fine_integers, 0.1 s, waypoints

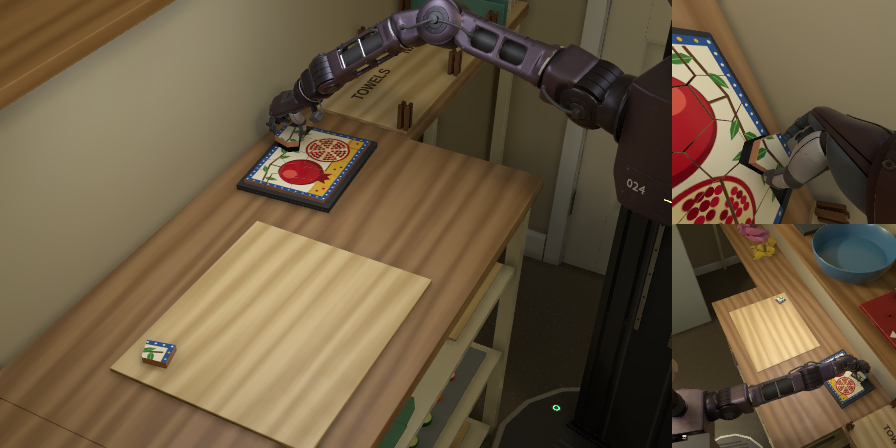R 229 -769 48, -25 -15 -96, 51 -86 0, 29, tips 13 10 105, 13 66 105, 6 37 53, -8 36 47, -18 35 42. Base. Camera 1424 529 1138, -57 -55 -60, -70 72 1
22860,-76904,4753,29241,8025,-4345,2910,1294,994,10455,1283,6593,10507,560,3734,5278,-823,3594,4679,-1843,3503,4247,0,0,0

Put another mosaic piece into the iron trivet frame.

22925,-76760,3752,29291,7989,-4418,1347,1292,2351,10246,1394,5335,10323,560,3736,5270,-829,3608,4657,-1787,3413,4327,-49,-14,-2
